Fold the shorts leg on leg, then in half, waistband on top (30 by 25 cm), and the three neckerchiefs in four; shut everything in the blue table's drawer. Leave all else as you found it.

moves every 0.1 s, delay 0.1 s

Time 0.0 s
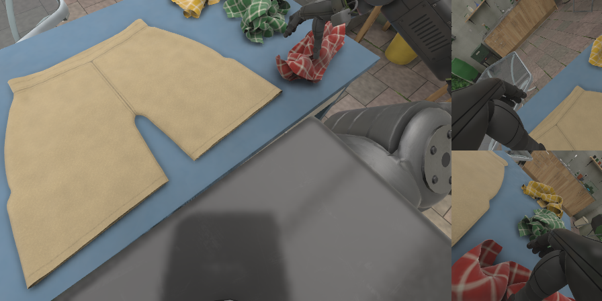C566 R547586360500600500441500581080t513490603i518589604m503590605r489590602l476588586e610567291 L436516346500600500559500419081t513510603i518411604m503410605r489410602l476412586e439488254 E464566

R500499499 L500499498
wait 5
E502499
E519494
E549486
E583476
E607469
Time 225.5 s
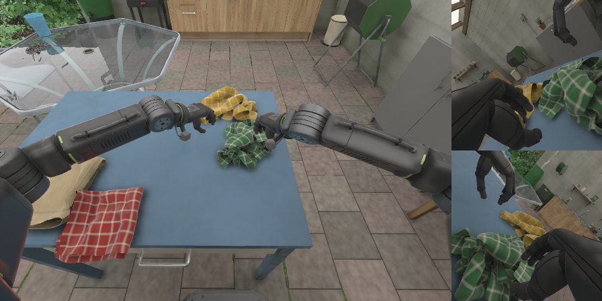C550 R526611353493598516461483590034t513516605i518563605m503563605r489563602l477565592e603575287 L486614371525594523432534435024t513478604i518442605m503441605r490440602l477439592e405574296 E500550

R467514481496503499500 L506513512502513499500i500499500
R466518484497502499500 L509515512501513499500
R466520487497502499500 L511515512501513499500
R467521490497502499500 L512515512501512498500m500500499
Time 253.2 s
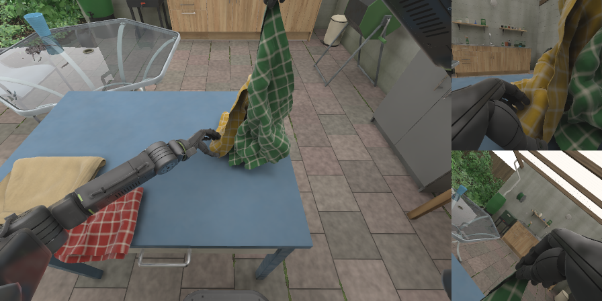C550 R522526363484587548474450583000t513535606i519542606m505542608r489539602l477540592e593541299 L493626360576564513496525403056t513495604i518427605m503427606r489426602l477424591e406601279 E500550

hold
hold
L499500499
hold
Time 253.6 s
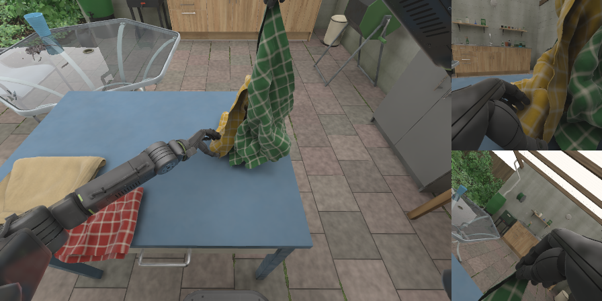C550 R522526363484587548474450583000t513535606i519542606m505542608r489539602l477540592e593541299 L493626360576564513496525403056t513495604i518427605m503427606r489426602l477424591e406601279 E500550

hold
hold
hold
hold
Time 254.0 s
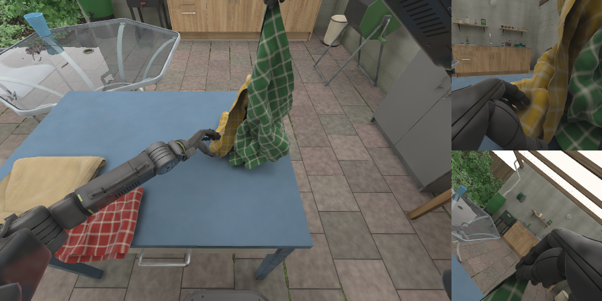C550 R522526363484587548474450583000t513535606i519542606m505542608r489539602l477540592e593541299 L493626360576564513496525403056t513495604i518427605m503427606r489426602l477424591e406601279 E500550

hold
hold
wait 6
L505500498
L510502497
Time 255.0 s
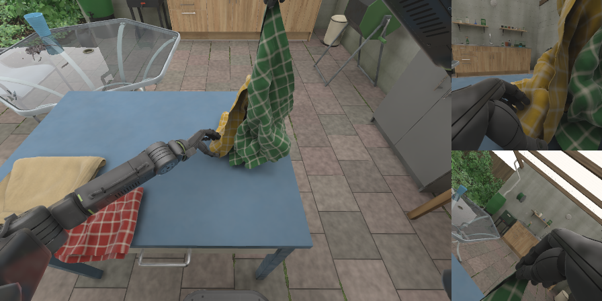C550 R522526363484587548474450583000t513535606i519542606m505542608r489539602l477540592e593541299 L493626360576564513496525403056t513495604i518427605m503427606r489426602l477424591e406601279 E500550

L514503496
L515504496
hold
L506501498
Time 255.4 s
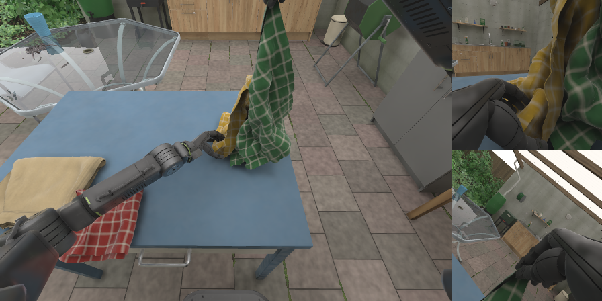C550 R522526363484587548474450583000t513535606i519542606m505542608r489539602l477540592e593541299 L498628359575564513496525403056t513495604i518427605m503427606r489426602l477424591e409604279 E500550

hold
hold
hold
hold
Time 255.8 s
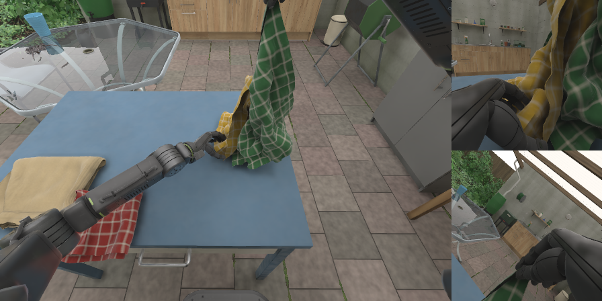C550 R522526363484587548474450583000t513535606i519542606m505542608r489539602l477540592e593541299 L498628359576564513496525403056t513495604i518427605m503427606r489426602l477424591e410604279 E500550

hold
hold
hold
L500499498t500495500i500504500m500505500r500505500l500504500
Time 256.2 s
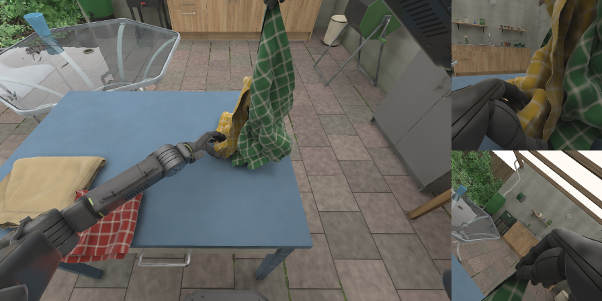C550 R522526363484587548474450583000t513535606i519542606m505542608r489539602l477540592e593541299 L498628359576564513496525403056t513495604i518427605m503427606r489426602l477424591e410604279 E500550

Lt500494500i500505500l500505500
L500500497i500505500m500505500r500505500l500504500
L500500497t500495500i500505500m500505500r500505500l500504500
L499500497t500496500i500505500m500505500r500505500l500505500
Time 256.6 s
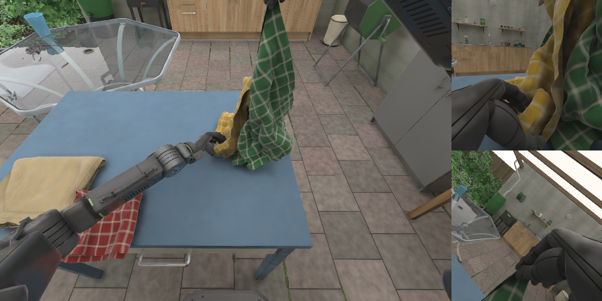C550 R522526363484587548474450583000t513535606i519542606m505542608r489539602l477540592e593541299 L498628359576564513496525403044t513489604i518433605m503433606r489432602l477430592e410604278 E500550

L499499497t500496500i500505500m500506500r500505500
L500499497t500496500i500505500m500506500r500505500l500504500
L500499497t500496500i500505500m500506500r500505500l500505500
L500500497t500496500i500505500m500506500r500505500l500505500
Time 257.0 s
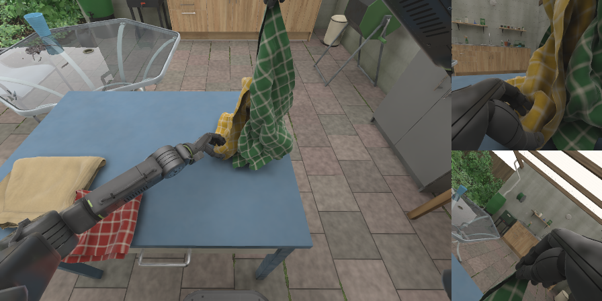C550 R522526363484587548474450583000t513535606i519542606m505542608r489539602l477540592e593541299 L498628358576564513496525403032t513484605i518439605m504440606r489439602l477436592e409605278 E500550

L500500497t500496500i500505500m500506500r500505500l500505500
Lt500496500i500505500m500506500r500505500l500505500
L500499497t500496500i500505500m500506500r500505500l500505500
L500499497t500495500i500505500m500506500r500505500l500505500
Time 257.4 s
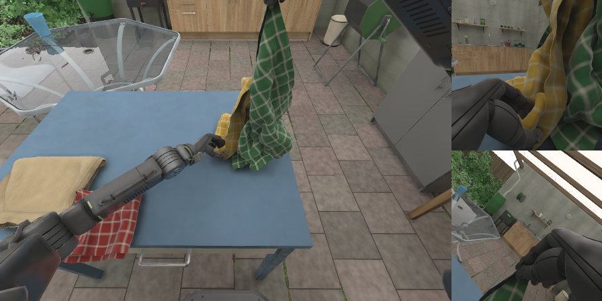C550 R522526363484587548474450583000t513535606i519542606m505542608r489539602l477540592e593541299 L498628357576564513496525403020t513479605i518445605m504448606r489445602l477443592e409605277 E500550

L500499497t500495500i500506500m500506500r500505500l500505500
L500500497t500495500i500506500m500506499r500505500l500505500
L500500497t500495500i500506500m500506499r500505500l500505500
L500500497t500495500i500506500m500506500r500505500l500505500
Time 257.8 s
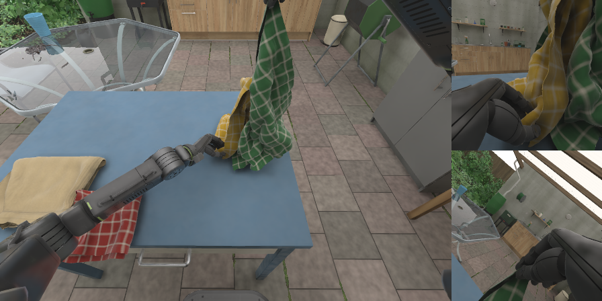C550 R522526363484587548474450583000t513535606i519542606m505542608r489539602l477540592e593541299 L498628357576564513496525403007t513474605i518452606m504455605r489451602l477449592e409605277 E500550

L500500497t500495500i500506500m500505500r500505500l500505500
L500500497t500495500i500506499m500505500r500505500l500505500
L500500497t500494499i500506498r500505500l500505500
L500499497t500493499r500505500l500505500
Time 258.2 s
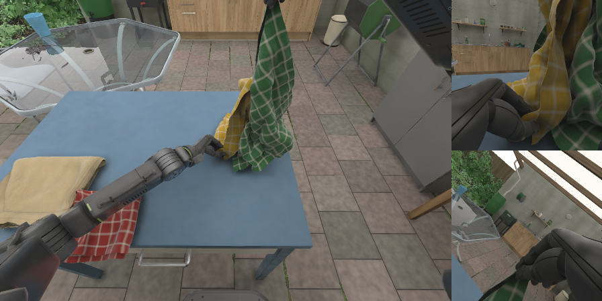C550 R522526363484587548474450583000t513535606i519542606m505542608r489539602l477540592e593541299 L498628356576564513496525403000t513471605i518457606m503460606r489457602l477455592e409605276 E500550

Lt500495499i499502499r500504500l500505500
Lt500490497i499504499m500504498
Lt501485495i499508497m500505497
Lt501482493i499510496m501506496
